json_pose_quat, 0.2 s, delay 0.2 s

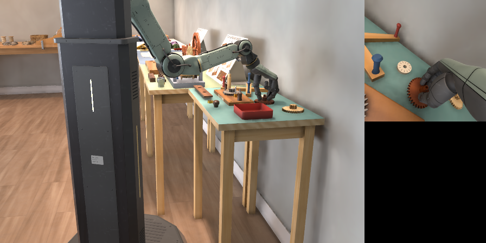R 465 -535 829, 0 0 -100, 41 -91 0, 20, tips 19 36 149, 32 76 150, 8 75 149, -13 51 69. Base. Camera -1243 -601 1216, 92 25 -29, 26 -97 -1
{"arm": {"position": [0.465, -0.535, 0.829], "rotation": [0.001, 0.978, 0.208, -0.001], "gripper": 0.020, "thumb": [0.019, 0.036, 0.149], "index": [0.032, 0.076, 0.150], "middle": [0.008, 0.075, 0.149], "ring": [-0.013, 0.051, 0.069]}, "base": [0.000, 0.000, 0.000]}

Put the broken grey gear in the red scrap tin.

{"arm": {"position": [0.465, -0.535, 0.839], "gripper": 0.033, "thumb": [0.019, 0.029, 0.149], "index": [0.031, 0.084, 0.150], "middle": [0.008, 0.084, 0.150], "ring": [-0.013, 0.049, 0.078]}}
